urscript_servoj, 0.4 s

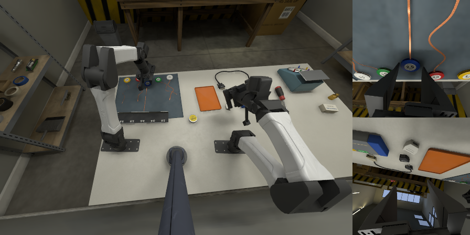R joints 4 -54 150 31 90 -24, 288 -305 113, 80 4 -60, -30 90 -33, 75. L joints 12 31 88 41 92 1, 491 212 15, 34 -4 -94, 19 98 3, 56. Camera -96 1 624, 46 1 -89, 2 -100 0
servoj([0.0624, -0.9456, 2.6211, 0.5402, 1.5766, -0.4219]) # right
rq_move(0) # right
servoj([0.2128, 0.5443, 1.5421, 0.7112, 1.6027, 0.0113]) # left
rq_move(66) # left

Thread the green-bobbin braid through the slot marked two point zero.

servoj([0.2831, 0.5486, 1.4040, 0.9400, 1.6587, 0.4156]) # left
